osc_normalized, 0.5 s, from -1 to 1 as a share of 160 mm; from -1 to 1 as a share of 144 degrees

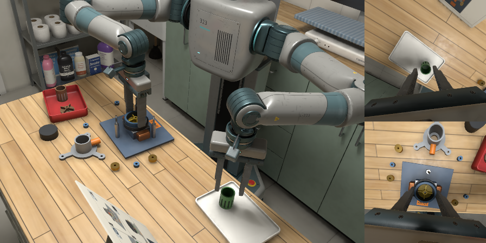R 546 -8 70, 0 0 -100, -30 -95 0, 71. L 601 393 76, -1 0 -100, 46 -89 0, 52. Camera 1188 658 777, -63 -47 -62, -63 78 5

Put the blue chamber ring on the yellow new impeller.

[-0.002, 0.003, -0.002, 0.000, 0.000, 0.000, -0.34, 0.000, 0.000, 0.000, 0.000, 0.000, 0.000, 0.19]
